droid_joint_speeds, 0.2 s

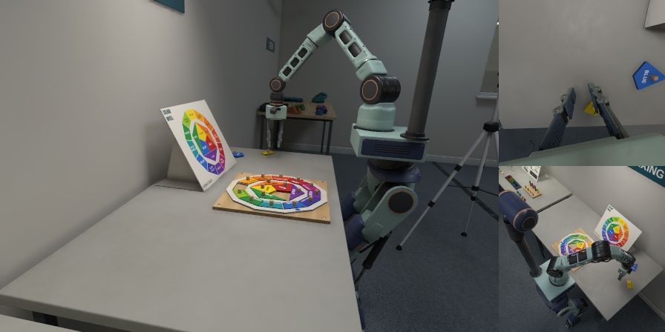R joints 51 42 26 107 -28 38 -111, 441 -242 81, 0 0 -100, 97 23 0, 32. Torso joints 376. Base. Camera 259 1293 427, 18 -94 -29, -98 -20 4

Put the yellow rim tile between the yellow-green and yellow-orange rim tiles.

[0.12, 0.39, -0.08, -0.65, 0.09, 0.24, -0.11, 0.76, 0.000, 0.000, 0.000, 0.00]
